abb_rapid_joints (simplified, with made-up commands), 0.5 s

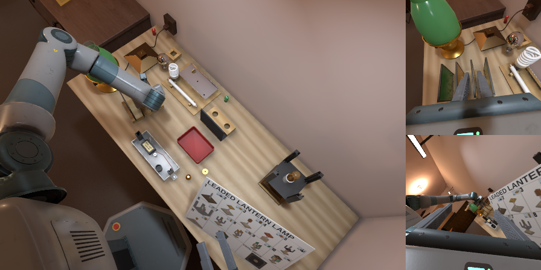R joints -15 17 3 121 -74 76 -15, 366 -83 1094, 13 99 4, 51 -3 -86, 128. L joints 37 68 -81 107 -147 91 148, 388 608 888, -5 64 -77, 100 8 0, 24. Torso joints 912. Base. Camera 334 -28 1927, 19 29 -94, 89 -46 3
T_ROB_R: MoveAbsJ [-14.7,16.6,3.2,120.7,-73.6,76.3,-15.3], v10, fine, tool0;
T_ROB_R: g_MoveTo 128.0;
T_ROB_L: MoveAbsJ [37.4,68.0,-81.2,106.6,-147.0,91.4,147.9], v10, fine, tool0;
T_ROB_L: g_MoveTo 24.2;
Set_torso [912.4];
Set_base [0.0,0.0,0.0];

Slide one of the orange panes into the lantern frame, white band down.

T_ROB_L: MoveAbsJ [38.4,69.6,-80.4,109.4,-145.8,93.3,147.4], v30, fine, tool0;
T_ROB_L: g_MoveTo 0.2;
Set_base [-0.1,0.1,0.0];
